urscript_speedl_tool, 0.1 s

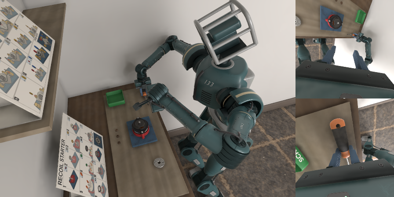R -122 997 1169, -1 100 1, 97 1 24, 27. L -42 661 712, -15 76 63, -19 -65 74, 55. Base. Camera 1030, -6 67 74, 100 10 0

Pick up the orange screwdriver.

speedl(in_tool([-0.006, -0.006, -0.214, -0.02, 0.00, 0.11]), a=5) # right
rq_move(255) # right
speedl(in_tool([0.000, 0.000, 0.000, 0.00, 0.00, 0.00]), a=5) # left
rq_move(126) # left
set_base([0.000, 0.000, 0.00])
